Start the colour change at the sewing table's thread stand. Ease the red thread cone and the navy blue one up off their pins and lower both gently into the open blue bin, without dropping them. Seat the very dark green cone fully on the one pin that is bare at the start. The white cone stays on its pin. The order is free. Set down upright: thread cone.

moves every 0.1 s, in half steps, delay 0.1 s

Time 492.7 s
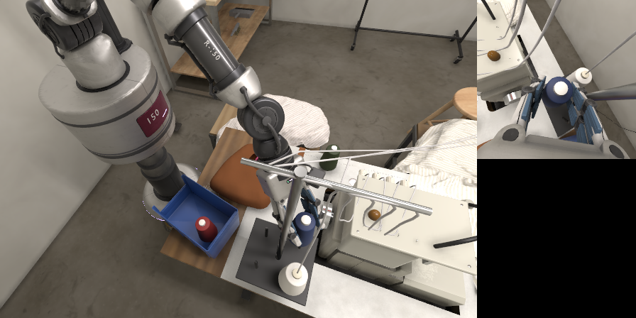C555 R521634293531582451413503450051e452525360

R435522570511536503500
R430522569511536503500
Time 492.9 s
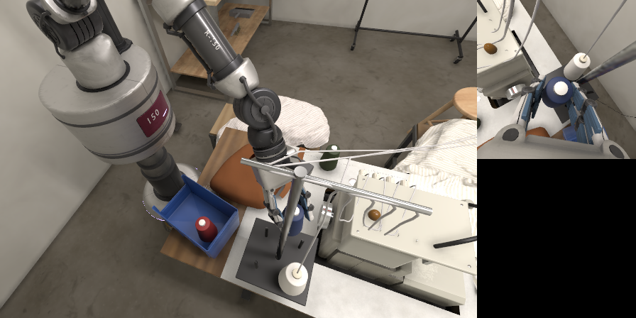C555 R515635300524584451408504461051e452522363

R423522565510536504500
R416522563507538504500
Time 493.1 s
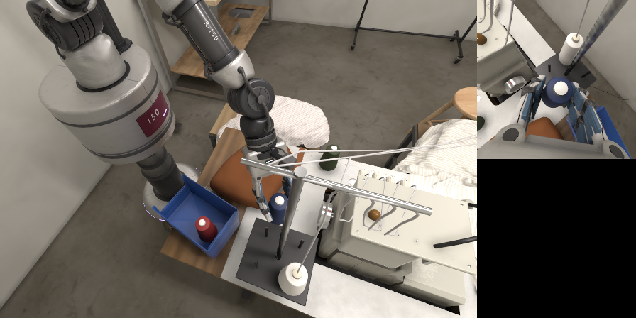C555 R507638307517586452404504474051e451519366

R409520559504540504500
R405516552501540504500
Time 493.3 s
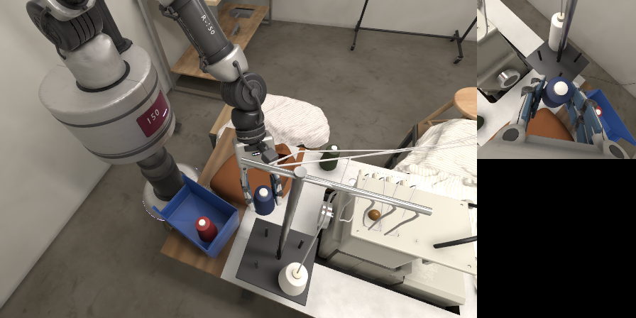C555 R499640314509587451401504487051e451517368

R399514547499538504500
R395512540497538506500
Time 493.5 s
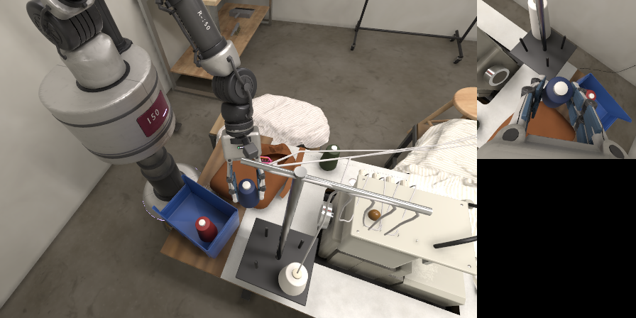C555 R488641319501587451400502502051e450514371

R390510533496538504500
R390508524494538506500
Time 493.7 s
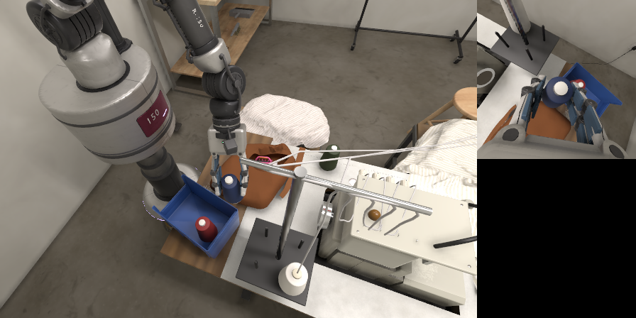C555 R477643323493586450401501515051e449513371

R390508516493538504500
R390510507493538504500
